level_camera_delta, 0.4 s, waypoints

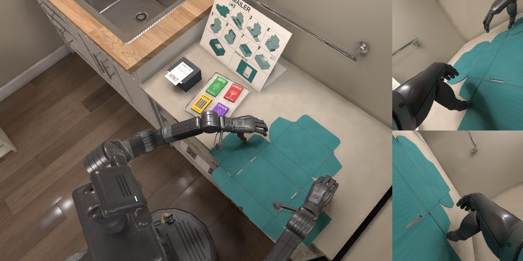R 378 1163 312, 50 83 25, 37 -47 80, 76, tips 15 1 125, 21 92 126, 4 92 125, -12 93 122, -27 93 107. L 147 1165 555, 45 89 2, -89 45 -4, 75, tips 15 -2 124, 21 -92 125, 4 -92 125, -12 -93 122, -28 -93 108. Base. Camera 1979, -8 89 45, 100 9 0

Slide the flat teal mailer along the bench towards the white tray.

R492488510501498501502t507498499i500500500m500500500r500500500l500500500 L479487511500497501504t499503500i500500500m500500500r500500500l500500500 B500500500
